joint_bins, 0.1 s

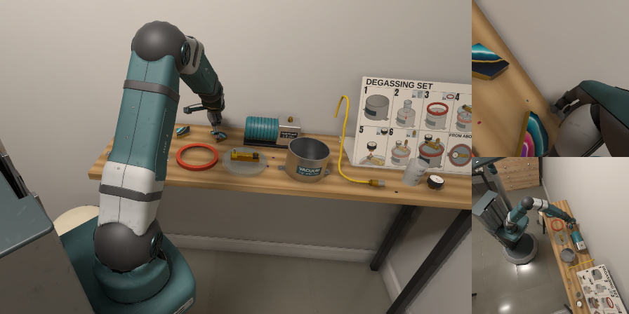R joints -30 30 100 12 -18, 588 314 38, 14 -13 -98, 71 70 1, 55, tips 15 -1 124, 15 95 125, 6 44 74. Torso joints 482. Camera -74 -358 610, 61 53 -59, 69 -73 6

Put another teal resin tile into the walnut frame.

126 125 136 115 103 147 128 128 128 128 128 128 128 128 128 128
